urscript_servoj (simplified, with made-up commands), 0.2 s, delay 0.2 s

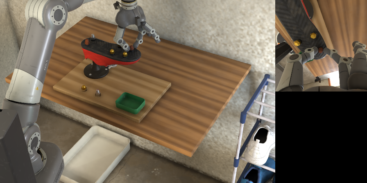R joints 10 36 -18 70 -16 91 -8, 660 -233 190, 0 0 -100, 69 -73 0, 17, tips 0 -22 176, 30 105 171, 0 18 178, -30 106 171. Torso joints 683. Camera -824 -575 1211, 75 17 -64, 19 -98 -3
servoj([0.1782, 0.6229, -0.3165, 1.2131, -0.2850, 1.5910, -0.1383])
rq_move(226)
set_thumb([0.000, -0.022, 0.176])
set_index([0.030, 0.105, 0.171])
set_middle([0.000, 0.018, 0.178])
set_ring([-0.030, 0.106, 0.171])
set_torso([0.683])

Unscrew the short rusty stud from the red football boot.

servoj([0.1612, 0.6254, -0.3477, 1.2161, -0.2666, 1.5923, -0.0177])
rq_move(215)
set_thumb([0.000, -0.025, 0.176])
set_index([0.030, 0.120, 0.161])
set_middle([0.000, 0.022, 0.178])
set_ring([-0.030, 0.120, 0.161])
